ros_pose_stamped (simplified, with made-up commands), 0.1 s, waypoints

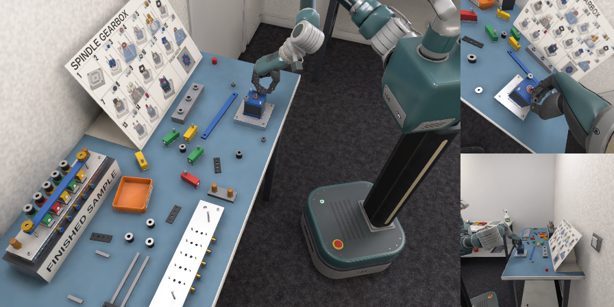R 451 -155 106, -2 1 -100, 94 -34 -2, 7, tips 15 34 124, 24 57 125, 6 55 125, -10 43 56, -21 41 51. Base. Camera 713 699 915, -11 -60 -79, -99 17 0
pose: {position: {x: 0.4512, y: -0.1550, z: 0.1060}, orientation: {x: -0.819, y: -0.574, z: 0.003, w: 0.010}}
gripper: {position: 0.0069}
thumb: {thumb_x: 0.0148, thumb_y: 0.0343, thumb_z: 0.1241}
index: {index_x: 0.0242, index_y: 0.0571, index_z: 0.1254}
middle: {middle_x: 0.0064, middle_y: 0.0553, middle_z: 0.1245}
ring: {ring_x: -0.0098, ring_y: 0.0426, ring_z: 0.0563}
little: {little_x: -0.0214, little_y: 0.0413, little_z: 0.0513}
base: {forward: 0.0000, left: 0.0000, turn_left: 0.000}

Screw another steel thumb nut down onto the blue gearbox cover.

pose: {position: {x: 0.4517, y: -0.1552, z: 0.1047}, orientation: {x: -0.901, y: -0.434, z: 0.007, w: 0.006}}
gripper: {position: 0.0000}
thumb: {thumb_x: 0.0165, thumb_y: 0.0453, thumb_z: 0.1211}
index: {index_x: 0.0226, index_y: 0.0520, index_z: 0.1236}
middle: {middle_x: 0.0060, middle_y: 0.0531, middle_z: 0.1235}
ring: {ring_x: -0.0099, ring_y: 0.0428, ring_z: 0.0560}
little: {little_x: -0.0217, little_y: 0.0413, little_z: 0.0522}
base: {forward: 0.0003, left: 0.0002, turn_left: 0.000}
